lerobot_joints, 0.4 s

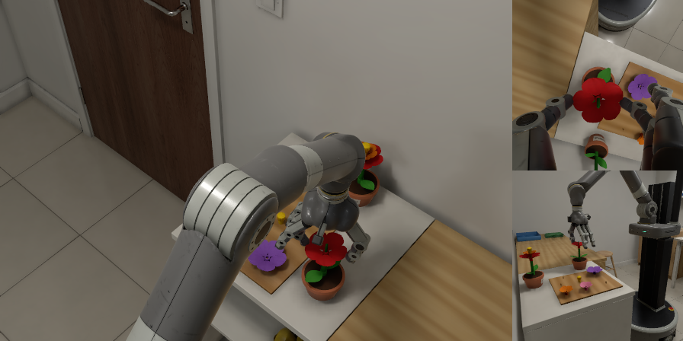R joints 10 32 13 97 -26 62 -113, 630 -1 168, 0 -1 -100, -24 97 -1, 81, tips 0 -55 176, 30 94 177, 0 50 178, -30 95 176. Torso joints 757. Base. Camera -111 -392 1337, 52 41 -75, 61 -79 -1
{"j1.pos": 10.2, "j2.pos": 31.7, "j3.pos": 13.5, "j4.pos": 96.5, "j5.pos": -26.1, "j6.pos": 61.7, "j7.pos": -113.2, "grip.pos": 53, "thumb_x.pos": 0.0, "thumb_y.pos": -54.6, "thumb_z.pos": 176.0, "index_x.pos": 30.3, "index_y.pos": 94.5, "index_z.pos": 176.7, "middle_x.pos": 0.0, "middle_y.pos": 49.9, "middle_z.pos": 178.2, "ring_x.pos": -30.3, "ring_y.pos": 94.7, "ring_z.pos": 176.1, "t1.pos": 756.7, "forward.pos": 0.0, "left.pos": 0.0, "turn_left.pos": 0.0}

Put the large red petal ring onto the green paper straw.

{"j1.pos": 10.2, "j2.pos": 31.8, "j3.pos": 13.5, "j4.pos": 96.5, "j5.pos": -26.1, "j6.pos": 61.6, "j7.pos": -113.1, "grip.pos": 59, "thumb_x.pos": 0.0, "thumb_y.pos": -58.4, "thumb_z.pos": 177.0, "index_x.pos": 30.3, "index_y.pos": 94.4, "index_z.pos": 176.8, "middle_x.pos": 0.0, "middle_y.pos": 55.0, "middle_z.pos": 178.1, "ring_x.pos": -30.3, "ring_y.pos": 94.4, "ring_z.pos": 176.2, "t1.pos": 756.7, "forward.pos": 0.1, "left.pos": 0.0, "turn_left.pos": 0.0}
